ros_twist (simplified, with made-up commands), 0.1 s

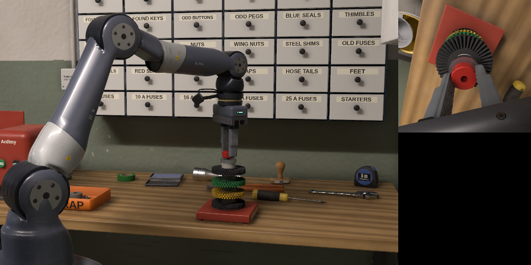R 517 -240 173, 0 1 -100, 65 76 0, 30. Camera -778 -781 406, 89 43 -13, 44 -90 0

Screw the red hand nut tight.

twist: {linear: {x: 0.000, y: 0.000, z: 0.000}, angular: {x: 0.01, y: 0.00, z: -0.11}}
gripper: {position: 0.000}
